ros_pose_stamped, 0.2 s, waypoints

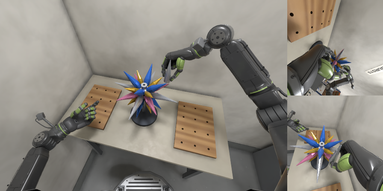R 497 -103 1037, -25 24 -94, 69 72 0, 11, tips 15 29 124, 16 65 125, 7 44 63, -10 42 56, -22 41 51. L 416 229 948, 35 -72 60, -64 28 71, 40, tips 15 -9 124, 15 -84 125, 7 -43 74, -10 -40 66, -22 -39 59. Base. Head 0 52. Camera 97 0 1417, 61 0 -79, 0 -100 0
right_pose: {position: {x: 0.4974, y: -0.1033, z: 1.0373}, orientation: {x: -0.366, y: -0.914, z: -0.063, w: 0.164}}
right_gripper: {position: 0.0109}
right_thumb: {thumb_x: 0.0152, thumb_y: 0.0288, thumb_z: 0.1242}
right_index: {index_x: 0.0156, index_y: 0.0652, index_z: 0.1252}
right_middle: {middle_x: 0.0069, middle_y: 0.0442, middle_z: 0.0634}
right_ring: {ring_x: -0.0098, ring_y: 0.0423, ring_z: 0.0563}
right_little: {little_x: -0.0217, little_y: 0.0409, little_z: 0.0511}
left_pose: {position: {x: 0.4156, y: 0.2287, z: 0.9478}, orientation: {x: 0.448, y: -0.005, z: 0.400, w: 0.800}}
left_gripper: {position: 0.0398}
left_thumb: {thumb_x: 0.0153, thumb_y: -0.0088, thumb_z: 0.1238}
left_index: {index_x: 0.0152, index_y: -0.0840, index_z: 0.1251}
left_middle: {middle_x: 0.0066, middle_y: -0.0433, middle_z: 0.0743}
left_ring: {ring_x: -0.0097, ring_y: -0.0401, ring_z: 0.0658}
left_little: {little_x: -0.0215, little_y: -0.0394, little_z: 0.0590}
base: {forward: 0.0000, left: 0.0000, turn_left: 0.000}
head: {pan: 0.000, tilt: 0.907}

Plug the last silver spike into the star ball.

right_pose: {position: {x: 0.4915, y: -0.0466, z: 1.0553}, orientation: {x: -0.351, y: -0.919, z: -0.062, w: 0.167}}
right_gripper: {position: 0.0000}
right_thumb: {thumb_x: 0.0160, thumb_y: 0.0405, thumb_z: 0.1205}
right_index: {index_x: 0.0172, index_y: 0.0535, index_z: 0.1215}
right_middle: {middle_x: 0.0069, middle_y: 0.0443, middle_z: 0.0633}
right_ring: {ring_x: -0.0098, ring_y: 0.0421, ring_z: 0.0564}
right_little: {little_x: -0.0212, little_y: 0.0407, little_z: 0.0515}
left_pose: {position: {x: 0.4155, y: 0.2288, z: 0.9477}, orientation: {x: 0.448, y: -0.005, z: 0.400, w: 0.800}}
left_gripper: {position: 0.0397}
left_thumb: {thumb_x: 0.0152, thumb_y: -0.0095, thumb_z: 0.1237}
left_middle: {middle_x: 0.0062, middle_y: -0.0428, middle_z: 0.0737}
left_ring: {ring_x: -0.0097, ring_y: -0.0400, ring_z: 0.0658}
left_little: {little_x: -0.0213, little_y: -0.0394, little_z: 0.0588}
base: {forward: 0.0000, left: 0.0001, turn_left: 0.000}
head: {pan: 0.000, tilt: 0.909}
